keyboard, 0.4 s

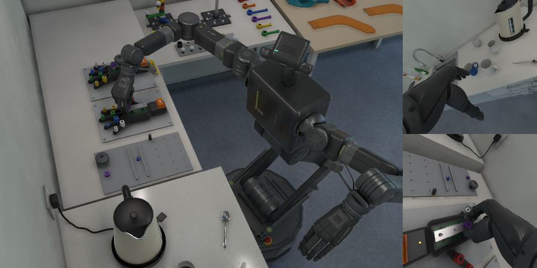R -265 1313 1180, 0 100 0, -41 0 -91, 15, tips 14 30 124, 24 60 125, 6 61 125, -10 40 65, -22 40 59. L 356 1052 480, 0 100 0, 83 0 55, 96, tips 15 12 123, 21 -106 124, 4 -106 125, -13 -107 122, -28 -104 102. Base. Camera 2250, 3 78 62, 100 -4 0

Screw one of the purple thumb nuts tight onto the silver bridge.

R> d1 e36 x15 thumb 3 14 -8 index -1 -9 -5 middle 0 -8 -5 ring 0 0 -2 little 0 1 -1 L> d1
